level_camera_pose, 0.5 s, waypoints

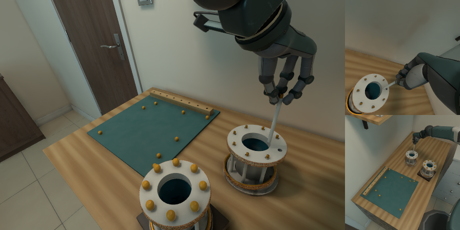R 176 178 284, 9 99 3, 96 -10 27, 0, tips 15 37 124, 21 50 125, 4 53 125. Base. Camera 425, -7 57 82, 99 13 0
R544545321509599503596490527000t500500500i500500500m500500500 B500500500

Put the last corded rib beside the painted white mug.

R549548318510599503597490524000t500501500i499499499m500499500
